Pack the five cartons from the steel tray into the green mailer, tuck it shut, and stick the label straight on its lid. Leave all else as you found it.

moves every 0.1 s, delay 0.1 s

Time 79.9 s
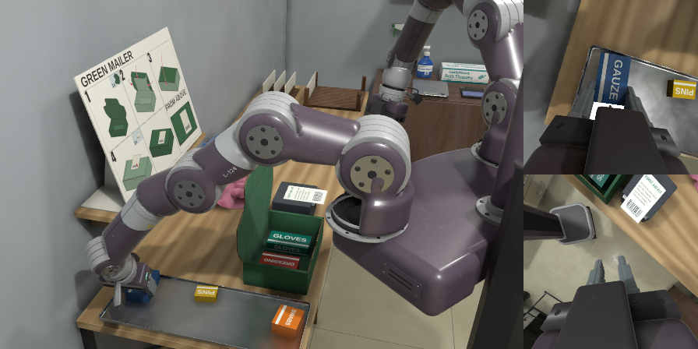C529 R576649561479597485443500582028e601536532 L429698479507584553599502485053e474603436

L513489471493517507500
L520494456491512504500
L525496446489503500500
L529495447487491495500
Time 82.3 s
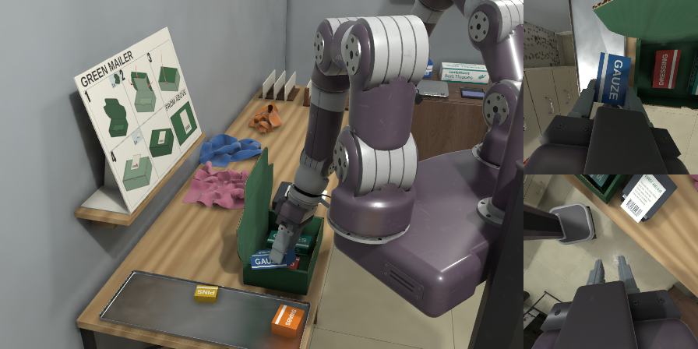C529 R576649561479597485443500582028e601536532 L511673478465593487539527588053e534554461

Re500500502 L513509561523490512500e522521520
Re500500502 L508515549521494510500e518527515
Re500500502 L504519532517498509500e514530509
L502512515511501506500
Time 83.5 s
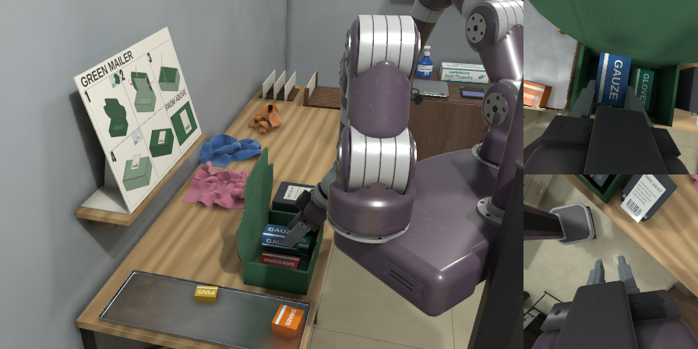C529 R576649561479597485443500582028e601535533 L517681504447584514525500597053e546568470

hold
hold
hold
L500514499
L500529499
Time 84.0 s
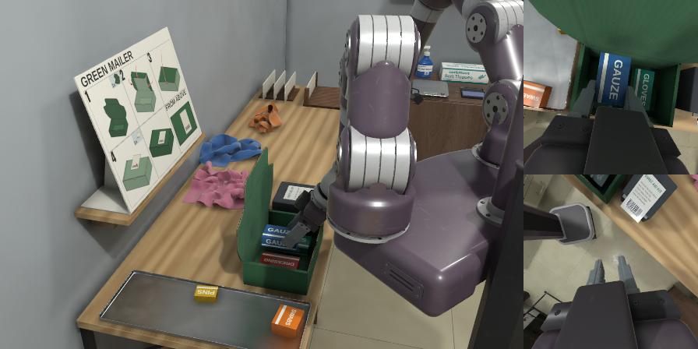C529 R576649561479597485443500582028e601535533 L516681504447584514525500597053e546568470

L500531499
L500526499500500499514
L501515499
L501504499
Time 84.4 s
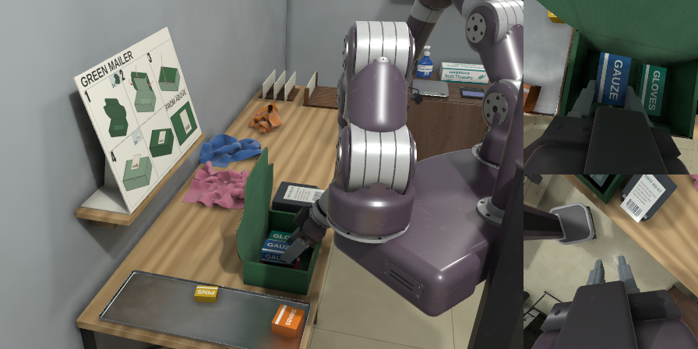C529 R576649561479597485443500582028e601535533 L516694504447584512524501597057e546580473

L500500499501500500500
hold
hold
L500499499
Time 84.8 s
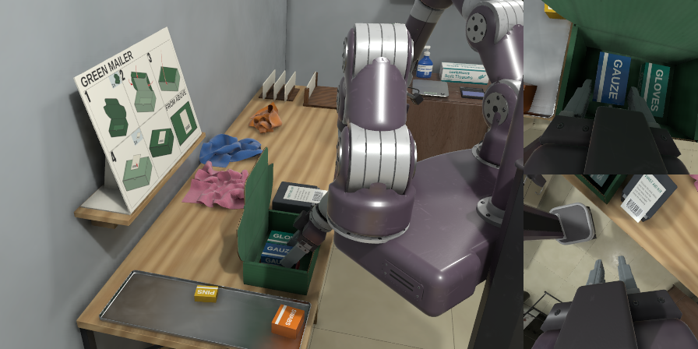C529 R576649561479597485443500582028e601535533 L516695504447584513524501597067e546582473

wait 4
L500499498
hold
hold
L500486498499500500500
L500475497497499499500
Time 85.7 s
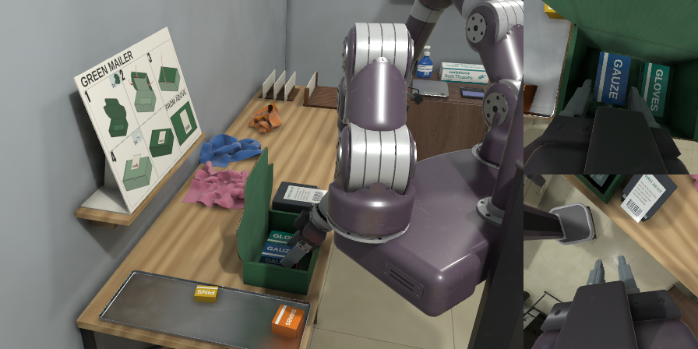C529 R576649561479597485443500582028e601535533 L516694504447584513524501597067e546581473

L501478493490497495500
L501485488483496491500
L502489480480495487500
L504491472480496483500
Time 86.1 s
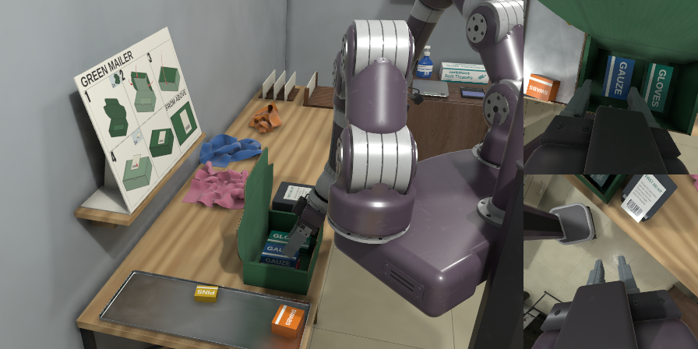C529 R576649561479597485443500582028e601535533 L517686500455589496521515596067e544571477

L506493467486497478500
L506494465494498473504
L505495468499499474500
L503495472503500478506
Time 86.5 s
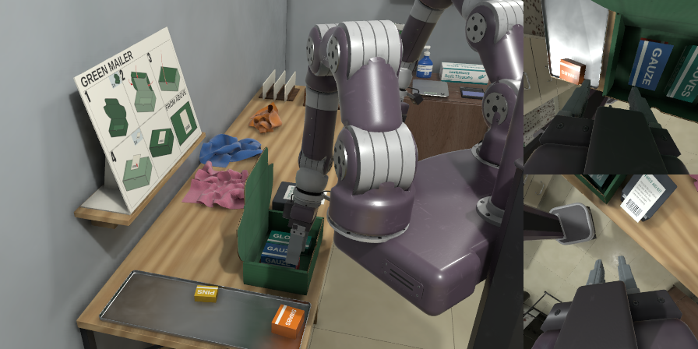C529 R576649561479597485443500582028e601535533 L520683487488597480526523594071e532561481

L498496466506502486500
L493497457508503493500
L494504457507503498500
L497512462506502501500
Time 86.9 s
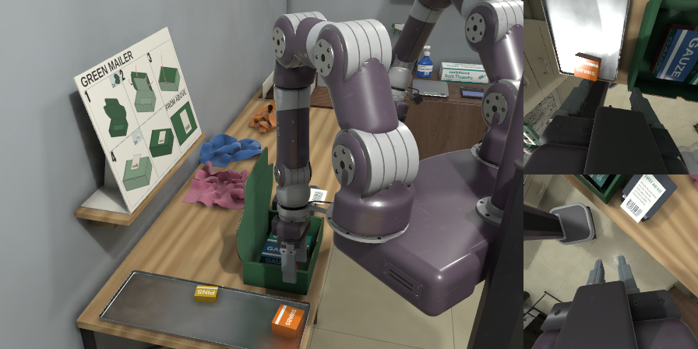C529 R576649561479597485443500582028e601535533 L518682471505599489533509594077e517555476

L499515467505502502500
L500515475504502502503
L501515484504501501500e501515482
L500515487503501502500e494514497
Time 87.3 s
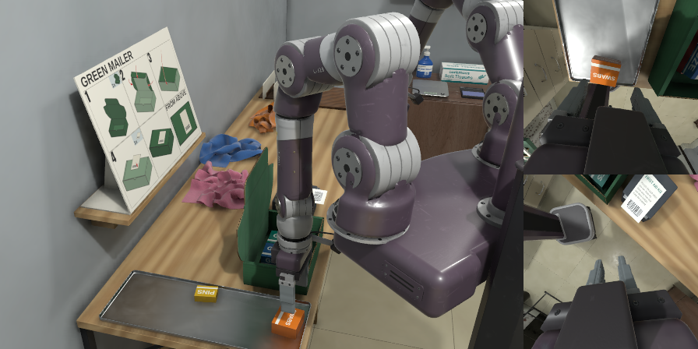C529 R576649560479597485443500582028e601535533 L517689459503600497536502593080e518561457

L498513489502501503500e494512500
L499506493e498506499
Le500501501
hold
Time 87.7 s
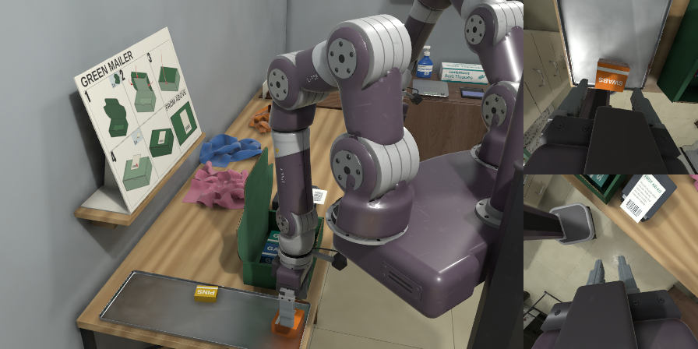C529 R576649561479597485443500582028e601536532 L517694455500600500536500593080e516566456

hold
hold
hold
L500500500
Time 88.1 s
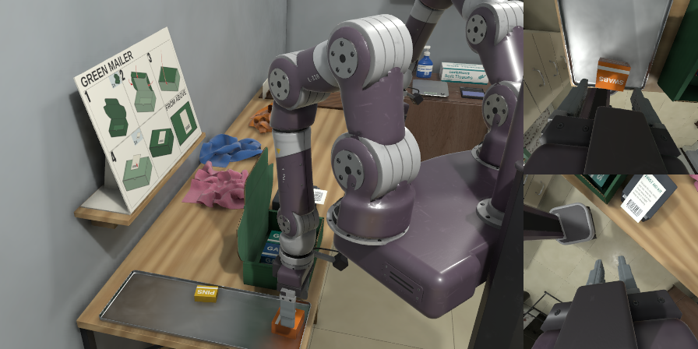C529 R576649561479597485443500582028e601536532 L517693455500600500536500593080e516566457

hold
hold
L501509500
Re500500501 L501519500e495521511
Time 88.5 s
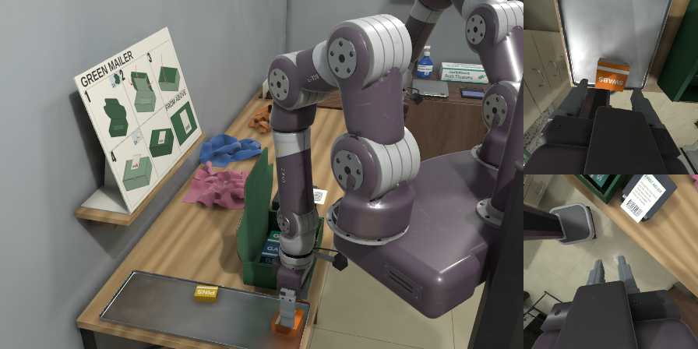C529 R576649561479597485443500582028e601536532 L517694455500600500536500593080e516566457

Re500500502 L501521500e492523514
Re500500502 L500518500e493520511
L500510499e495512507
Le498503503
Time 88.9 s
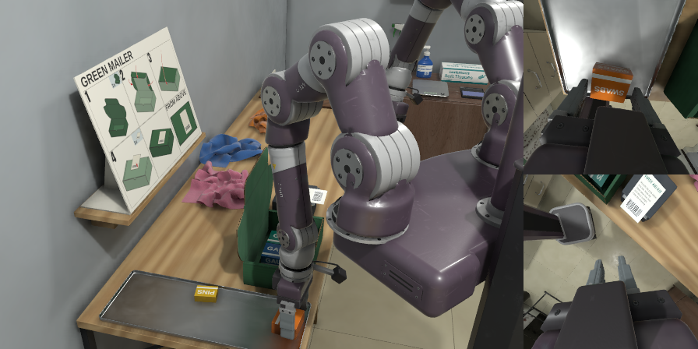C529 R576649561479597485443500582028e600535533 L517703456500600499536501593080e513576461

hold
L501499499500500500472
hold
hold
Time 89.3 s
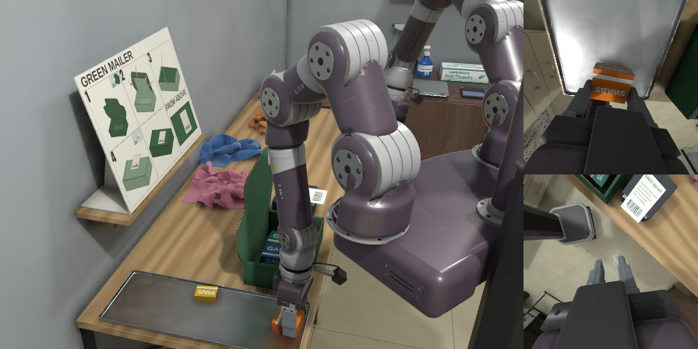C529 R576649561479597485443500582028e601535533 L517703455500600499536501593059e512576462

hold
hold
L500500499501500500492
hold
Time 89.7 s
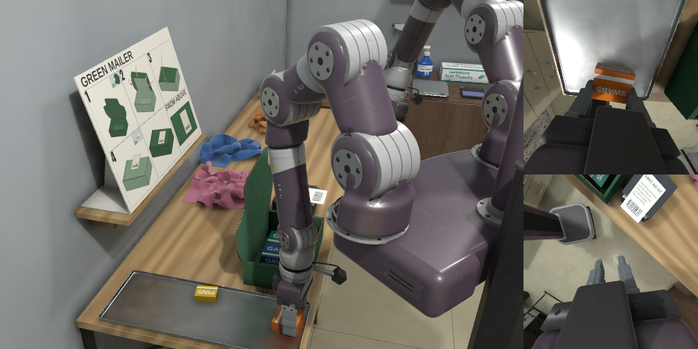C529 R576649561479597485443500582028e601535533 L517703456500600500536500593058e512576462

L500500499500500500500
hold
hold
Re499500500 L500488499e499488502
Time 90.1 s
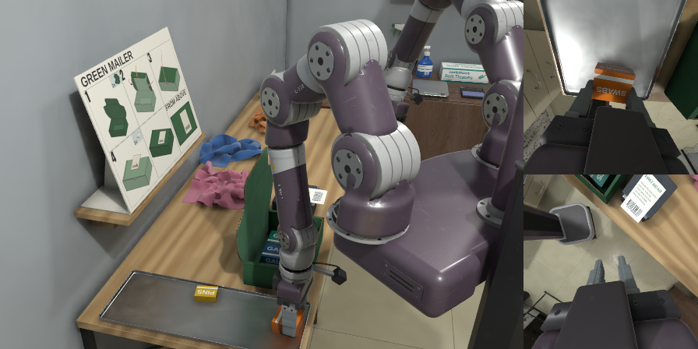C529 R576649561479597485443500582028e601535533 L517703456500600500536500593058e512576462

Re501500500 L500475501500501500500e500475503
L500468509
L499465520500501500500
L497464533
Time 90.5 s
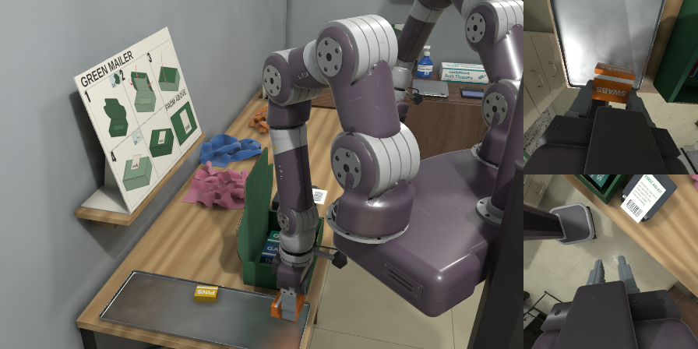C529 R576649561479597485443500582028e601535533 L517692459500600500537500593058e513567463

Re500501500 L496467543e513468512
Re500501499 L495477548e505480526
Re500501498 L494488550e498490539
Re500501498 L495495539e497496535
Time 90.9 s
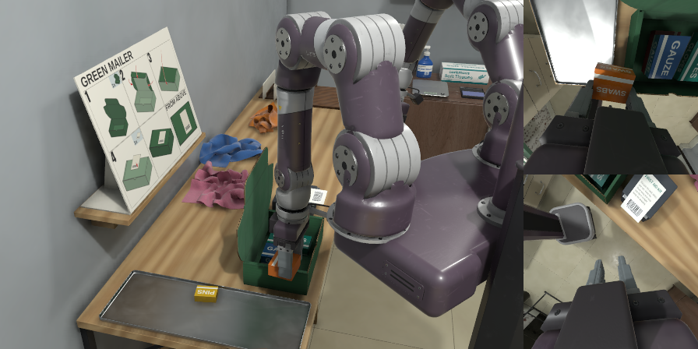C529 R576649561479597485443500582028e601536532 L515680478500600500538500593058e518554469

Re500501498 L498497523500499500500e499498522
Re500501498 L500497514e500498514
L501497511501499501500
L501498511
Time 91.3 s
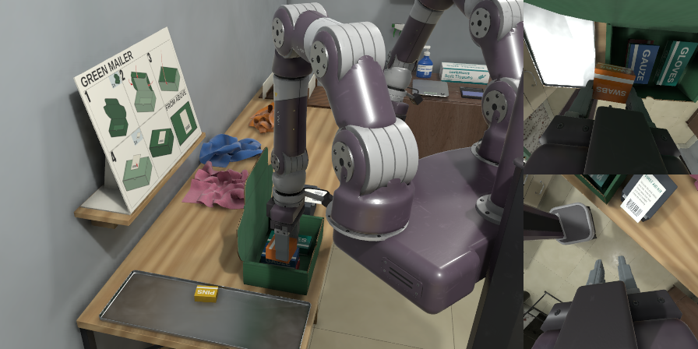C529 R576649561479597485443500582028e601536532 L514679489500600499537501593058e517552481

L500498512500499500500
L499498513500498500500
L499497514
L500497513
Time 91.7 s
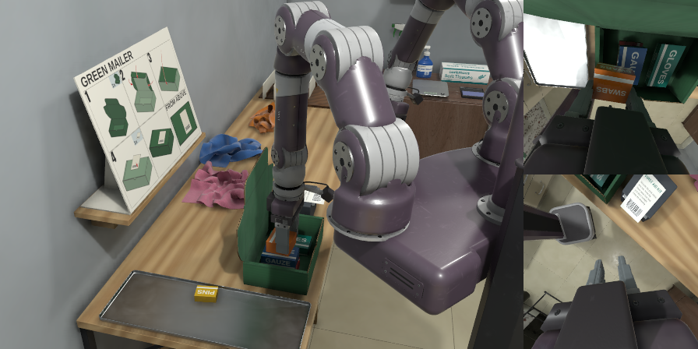C529 R576649561479597485443500582028e601536532 L514678495500600500534500594058e518552484

L502498511501499500500
L502498510500498500500
L501498510500498501500
L500498511
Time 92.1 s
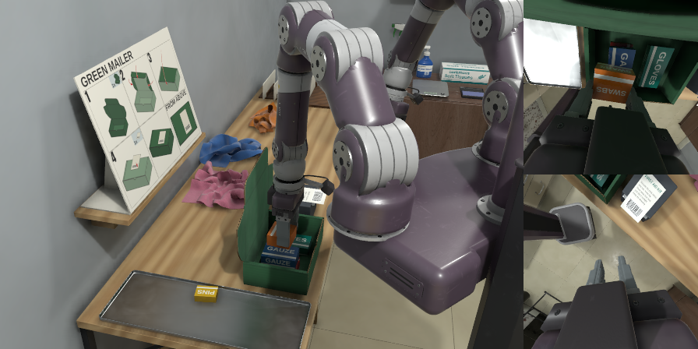C529 R576649561479597485443500582028e601536532 L515678500500600499533500595058e520552485

L501498512500499500500
L501497512500498500500
L501497512501498500500
L501498511
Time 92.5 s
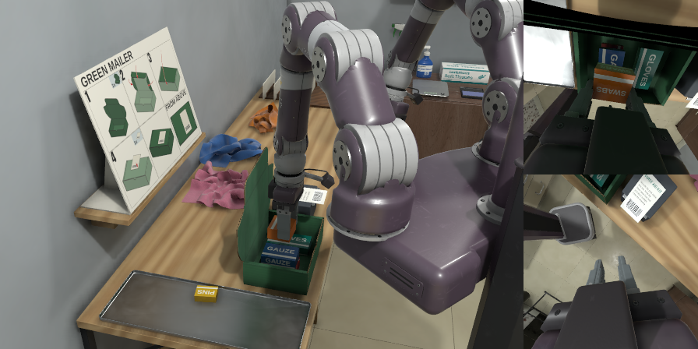C529 R576649561479597485443500582028e601536532 L515677506499600499530501595058e521552487

L501498511500498500500
L501500519
L501505537501498500500
L502510544501497500500
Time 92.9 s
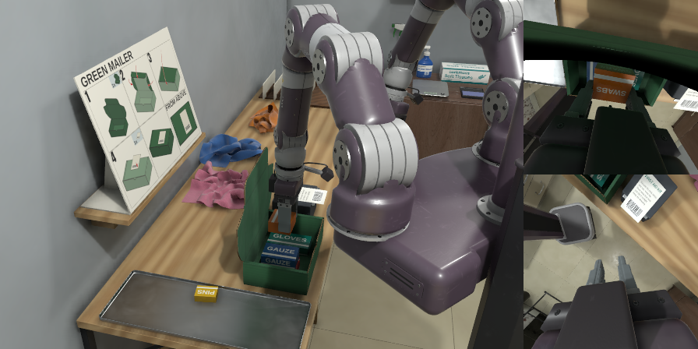C529 R576649561479597485443500582028e601536532 L516677514500600499528501596058e523554488

L501513537501498500500
L500512523501499500500
L500506509501499500500
hold
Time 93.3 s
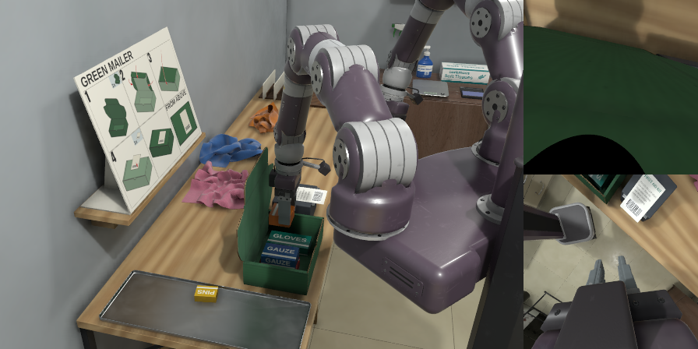C529 R576649561479597485443500582028e601536532 L516683529500600499525501597058e524564494

hold
hold
hold
L500508499
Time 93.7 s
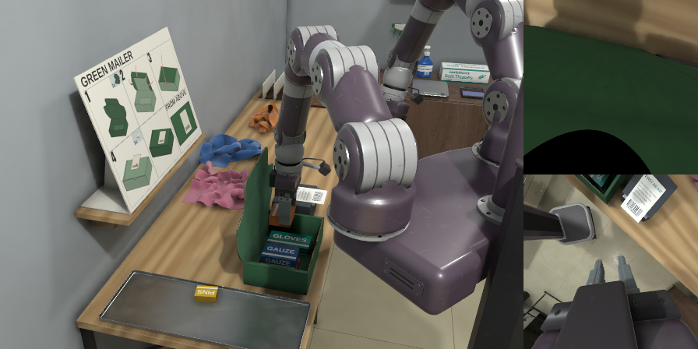C529 R576649561479597485443500582028e601536531 L516683529500600500525500597058e524565494

L500517499
L499523499500501500500
L499524499
L499521499
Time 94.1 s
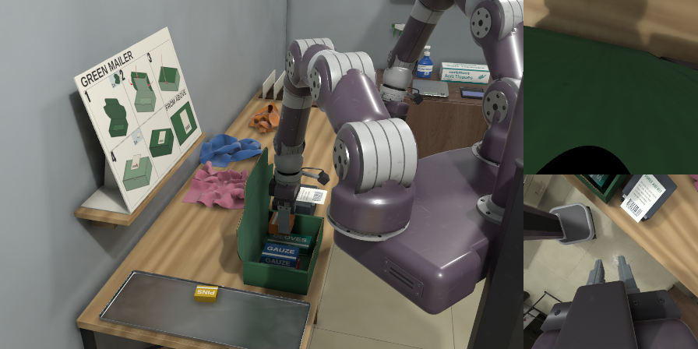C529 R576649561479597485443500582028e601536532 L516691529500600499525501597058e524571495

L500516499501500500514
L500508498
L500502498
hold
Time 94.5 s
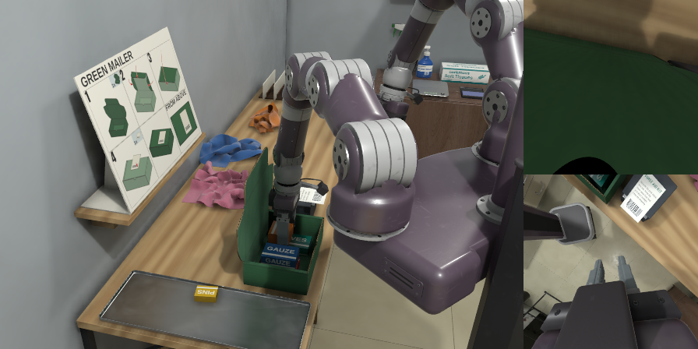C529 R576649561479597485443500582028e601536531 L516697529500600499525501597072e524578496

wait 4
L500498498
hold
hold
hold
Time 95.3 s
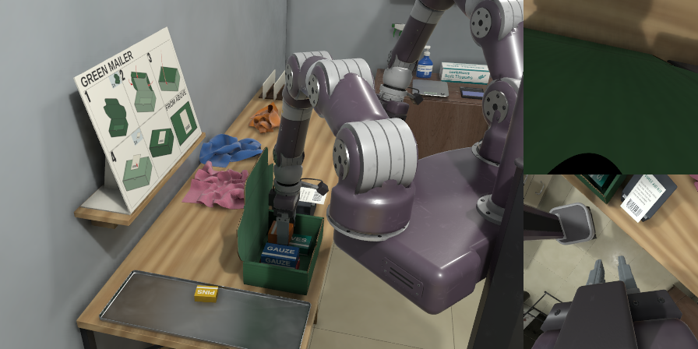C529 R576649561479597485443500582028e601536532 L516697529500600500525500597072e524578496

L500485497500502500500
L502472493500504500500
L507473478500505500500
L511480460500504500500
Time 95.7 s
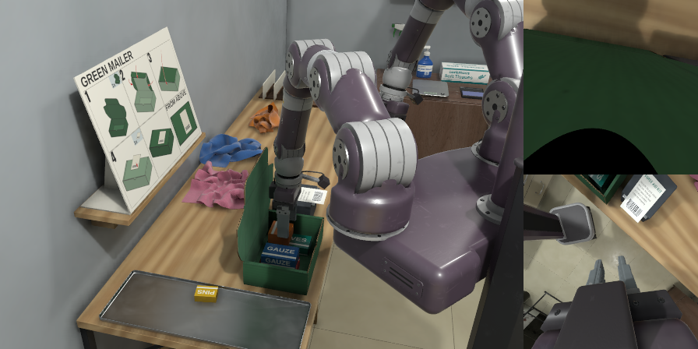C529 R576649561479597485443500582028e601536532 L517689527500600500529500596072e524572495

L512483447
L512484439499501500500
L507485438
Re499501502 L502486440e495481473
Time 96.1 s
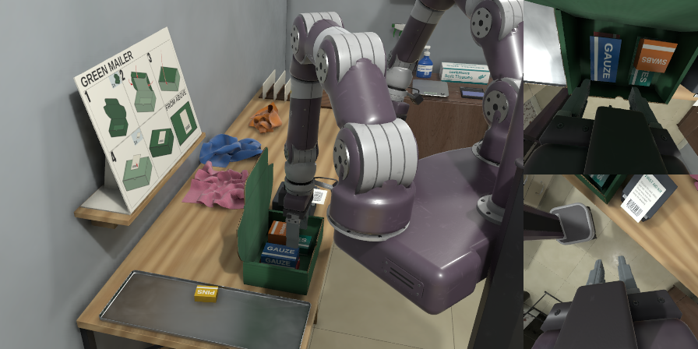C529 R576649561479597485443500582028e601536532 L522682504499600500532500595072e526558489

L493485441499502500500
L483484440499505500500
L471483445499509500500
L460482454499512500500
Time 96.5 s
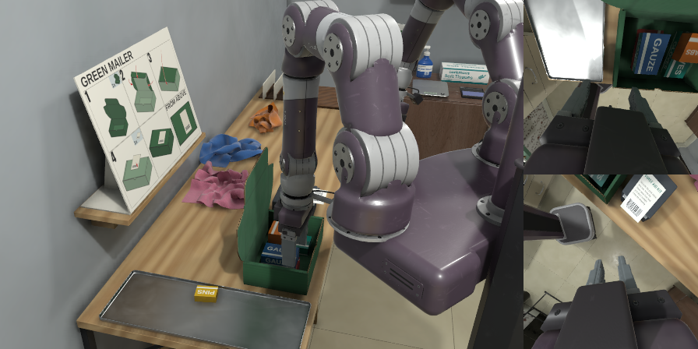C529 R576649561479597485443500582028e601536532 L517675479500600501538499593072e521549473

L451483465499515500500
L445485474498517501500
L449488482498516501500
L457491489499513501500
